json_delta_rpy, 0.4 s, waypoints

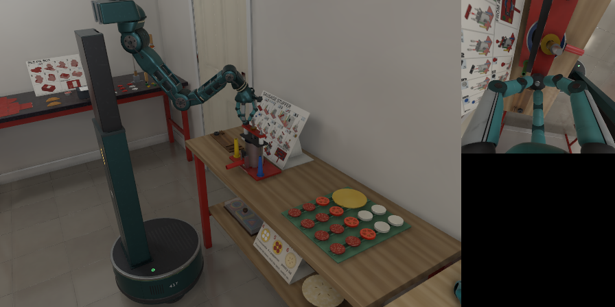R 476 -285 231, -1 1 -100, -98 22 1, 22, tips 0 -19 152, 17 10 152, -16 9 152. Base. Camera -345 -1714 906, 40 79 -46, 88 -48 -5

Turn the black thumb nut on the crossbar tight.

{"arm": {"position": {"x": 1.4, "y": -0.4, "z": 4.4}, "rotation": {"roll": -0.5, "pitch": -0.3, "yaw": 5.7}, "thumb": {"thumb_x": 0.0, "thumb_y": -0.7, "thumb_z": 0.4}, "index": {"index_x": -0.1, "index_y": 0.1, "index_z": 0.8}, "middle": {"middle_x": -1.3, "middle_y": 0.9, "middle_z": 0.9}}}
